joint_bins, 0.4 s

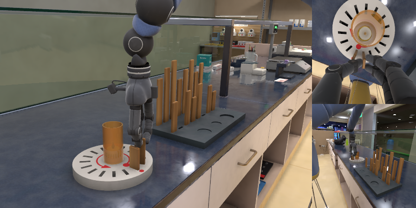R joints 124 -10 -123 102 -48 26 -85, 615 235 106, 1 -4 -100, 28 -96 4, 3, tips 0 -14 176, 15 12 178, -15 12 178. Torso joints 614. Base. Camera 222 863 423, 46 -84 -28, -87 -49 2

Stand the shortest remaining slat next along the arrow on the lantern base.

128 128 128 128 128 128 128 12 128 118 131 128 137 131 128 137 131 128 128 128 128
